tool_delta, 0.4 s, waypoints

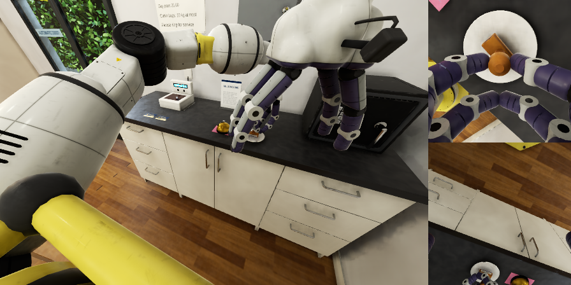R 165 191 274, 0 100 0, -100 0 -3, 202, tips 29 -117 235, 29 116 235, -29 116 235, -29 -116 235. L 235 403 650, 0 100 0, 90 0 43, 25, tips 29 25 234, 29 -26 234, -29 -11 229, -29 11 229. Camera 1409, 0 61 79, 100 0 0

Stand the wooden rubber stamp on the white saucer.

R500500500 L500500510500500500502t500502500i500498500m500498500r500502500
